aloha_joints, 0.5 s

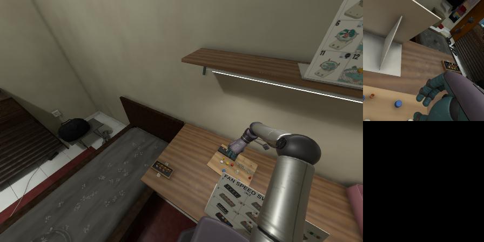R joints -1 64 12 62 13 84 -143, 554 124 171, 0 0 -100, -85 53 0, 17, tips 15 31 124, 24 63 125, 6 63 125, -10 40 66, -21 39 59. Torso joints 804. Base. Camera 14 197 895, 62 38 -69, 52 -85 0
[-0.017, 1.110, 0.212, 1.077, 0.223, 1.469, -2.504, 0.17, 0.015, 0.031, 0.124, 0.024, 0.063, 0.125, 0.006, 0.063, 0.125, -0.010, 0.040, 0.066, -0.021, 0.039, 0.059, 0.804, 0.000, 0.000, 0.000]

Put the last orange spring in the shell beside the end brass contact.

[0.073, 1.171, 0.170, 1.300, 0.199, 1.232, -2.674, 0.18, 0.015, 0.031, 0.124, 0.024, 0.063, 0.125, 0.007, 0.063, 0.125, -0.010, 0.040, 0.066, -0.021, 0.039, 0.059, 0.805, 0.000, 0.000, 0.000]
